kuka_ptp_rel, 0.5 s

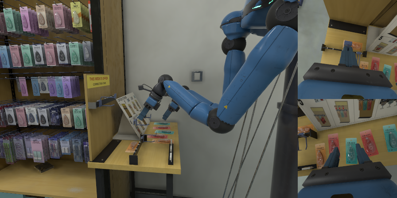R joints 38 -6 122 21 -88 146, 445 -401 117, 57 0 -82, 0 -100 0, 52. L joints -42 23 99 -23 -94 -145, 554 -96 192, 57 0 -82, 0 -100 0, 3. Torso joints 693. Base. Camera 384 719 410, 15 -98 -14, -99 -15 -2

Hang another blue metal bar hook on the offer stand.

R: PTP_REL {A1 0.04, A2 -0.04, A3 0.07, A4 0.03, A5 -0.02, A6 -0.02}
L: PTP_REL {A1 4.60, A2 14.19, A3 -5.56, A4 2.25, A5 -7.20, A6 -6.62}
L: GRIP(0.1)
